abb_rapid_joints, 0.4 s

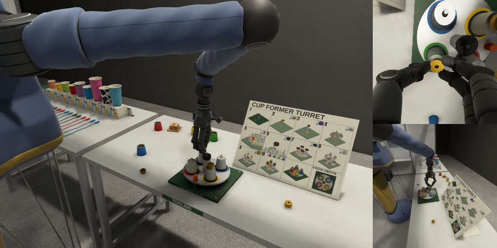R joints 100 55 -123 110 -65 -3 -43, 669 -390 127, -1 0 -100, -100 -10 1, 16, tips 0 -20 176, 15 21 177, -15 18 177. Torso joints 845. Base. Camera -248 -944 710, 75 53 -40, 57 -82 -2
MoveAbsJ [100.4,55.1,-123.3,110.3,-64.9,-2.6,-42.8], vmax, fine, tool0;
g_MoveTo 16.5;
Set_thumb [0.0,-19.5,176.5];
Set_index [15.2,20.8,177.5];
Set_middle [-15.2,18.1,177.3];
Set_torso [844.7];
Set_base [0.0,0.0,0.0];

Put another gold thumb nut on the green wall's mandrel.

MoveAbsJ [98.0,55.7,-119.8,109.8,-67.1,-3.5,-3.1], vmax, fine, tool0;
g_MoveTo 1.6;
Set_thumb [0.0,-8.5,172.5];
Set_index [15.2,9.8,174.4];
Set_middle [-15.2,11.4,175.3];
